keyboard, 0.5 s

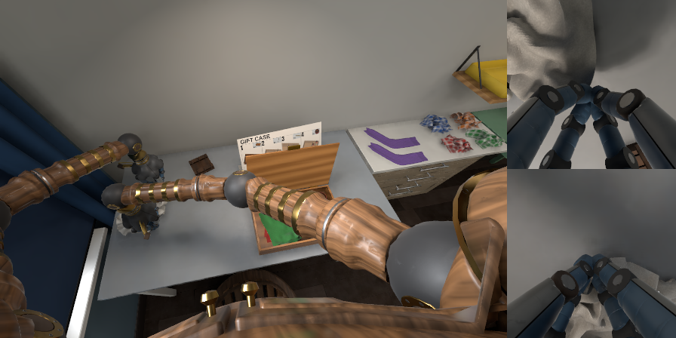R -437 869 290, 1 100 0, -98 1 18, 0, tips 0 -8 183, 10 1 184, 0 11 180, -12 -2 177. L -469 863 506, 0 100 0, -75 0 66, 1, tips 0 9 181, 11 1 180, -1 -11 181, -9 -1 183. Base. Camera 936, 0 83 56, 100 0 0

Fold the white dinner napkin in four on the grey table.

R> r5 s1 L> x1
